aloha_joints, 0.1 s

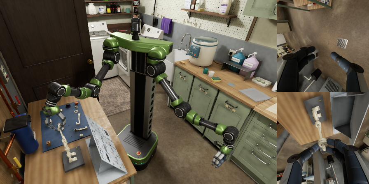R joints -10 59 70 -11 -93 -126, 789 -68 343, 12 39 -91, -77 61 16, 16, tips 0 -17 145, 12 18 147, -12 13 146. L joints 76 45 55 0 -90 -103, 329 834 102, 60 -17 -78, -65 46 -60, 40, tips 0 29 146, 12 -28 147, -12 -28 147. Torso joints 576. Base. Camera 1125 692 1069, -71 -43 -55, -52 85 2
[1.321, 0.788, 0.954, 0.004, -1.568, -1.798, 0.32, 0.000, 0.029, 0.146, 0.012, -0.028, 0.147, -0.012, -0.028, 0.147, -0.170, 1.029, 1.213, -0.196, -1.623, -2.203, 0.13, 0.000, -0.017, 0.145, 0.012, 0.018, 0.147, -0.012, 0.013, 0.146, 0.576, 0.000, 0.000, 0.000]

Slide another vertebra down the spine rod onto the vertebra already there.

[1.321, 0.788, 0.954, 0.004, -1.568, -1.798, 0.32, 0.000, 0.028, 0.146, 0.012, -0.028, 0.147, -0.012, -0.027, 0.147, -0.170, 0.981, 1.214, -0.197, -1.580, -2.194, 0.01, 0.000, -0.015, 0.144, 0.012, 0.011, 0.145, -0.012, 0.014, 0.146, 0.576, 0.000, 0.000, 0.000]
